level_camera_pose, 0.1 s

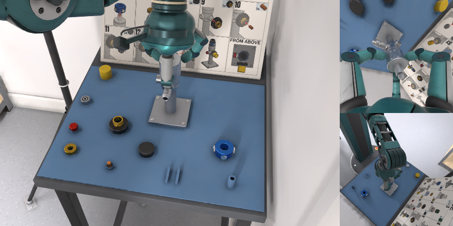R -1 475 561, 2 97 25, 11 -25 96, 46, tips 0 -33 137, 26 15 137, -26 15 137. Base. Camera 613, 0 74 67, 100 1 0
R500619390502597525511475596046t500500500i500500500m500500500 B500500500

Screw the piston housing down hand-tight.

R499619390492597523469475592052t500498501i503502501m497501502
